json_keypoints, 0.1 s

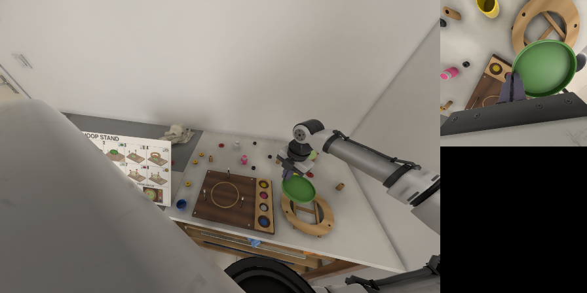R 679 55 159, 0 -1 -100, -32 -95 1, 4. Base. Camera 236 51 650, 58 45 -68, 61 -79 0
{"arm": {"points": [678.4, 56.5, 278.7, 682.6, 66.4, 158.6, 675.0, 43.7, 158.8]}, "base": [0.0, 0.0, 0.000]}

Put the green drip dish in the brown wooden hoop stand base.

{"arm": {"points": [652.9, 106.0, 291.5, 656.6, 113.9, 171.4, 650.1, 95.0, 171.6]}, "base": [-0.2, 0.0, 0.000]}
